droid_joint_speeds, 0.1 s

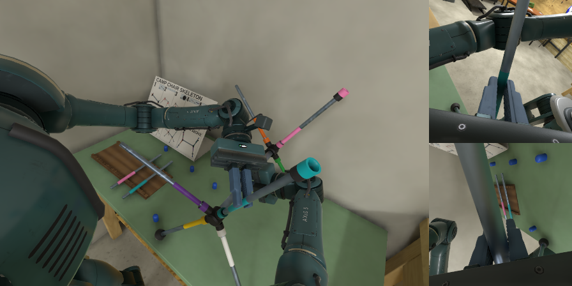R joints 65 4 -71 42 -54 77 -2, 506 94 214, -38 81 -44, 18 -40 -90, 18. L joints 57 24 -53 95 -62 72 -42, 390 -58 358, -40 -84 -36, -91 33 24, 11. Torso joints 443. Base. Camera 206 -227 677, 42 67 -61, 87 -48 8

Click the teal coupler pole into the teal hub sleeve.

[0.00, 0.00, 0.00, 0.00, 0.00, 0.00, 0.00, 1.00, 0.00, 0.00, 0.00, 0.00, 0.00, 0.00, 0.00, 1.00, 0.000, 0.000, 0.000, 0.00]
